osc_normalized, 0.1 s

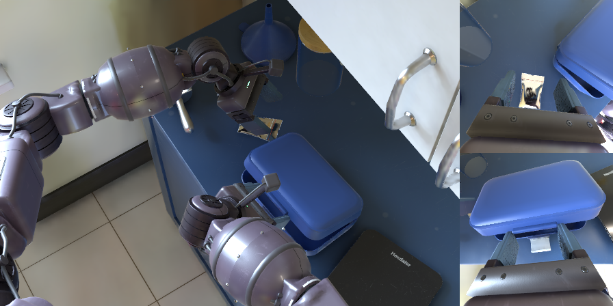R 615 195 90, 73 3 -68, 4 -100 0, 71. L 743 371 68, 39 -51 -76, -80 -60 0, 70. Camera 273 -278 1352, 25 42 -87, 82 -57 -4

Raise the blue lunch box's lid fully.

[0.066, 0.004, 0.102, 0.001, 0.064, 0.001, -0.44, 0.000, 0.000, 0.000, 0.000, 0.000, 0.000, -0.49]
